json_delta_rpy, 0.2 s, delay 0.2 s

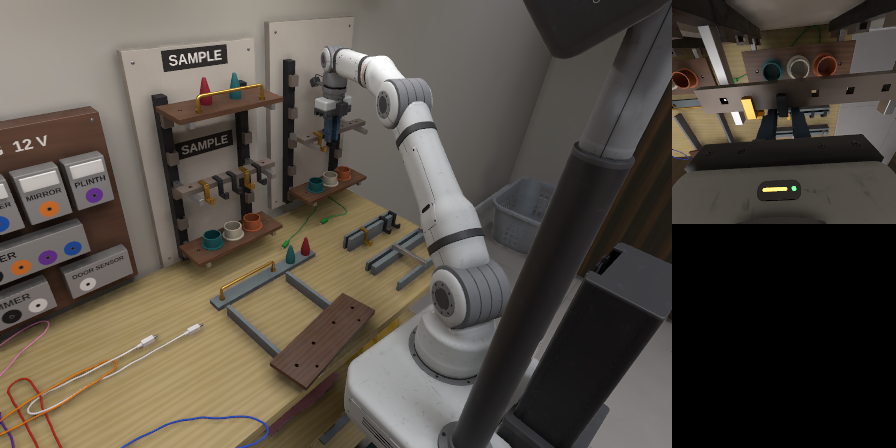R 708 -235 310, -2 0 -100, 8 -100 0, 19. Base. Camera -169 586 793, 59 -59 -55, -67 -74 8

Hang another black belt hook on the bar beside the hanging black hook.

{"arm": {"position": {"x": -17.0, "y": -10.5, "z": -8.4}, "grip": 0.21}}
